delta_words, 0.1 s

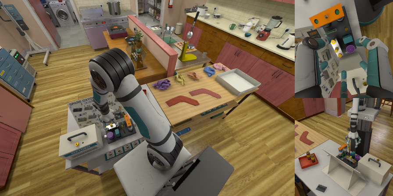R -281 776 401, 1 100 0, -78 1 -62, 104, tips 0 -65 147, 55 -18 146, 34 47 147, -34 47 147, -55 -18 146. Base. Camera 1018, 0 77 64, 100 0 0

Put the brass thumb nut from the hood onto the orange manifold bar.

R left 35 up 1 near 21 ccw 6 close 19t500508500i489503500m493490500r507491500l511503500 B500500500
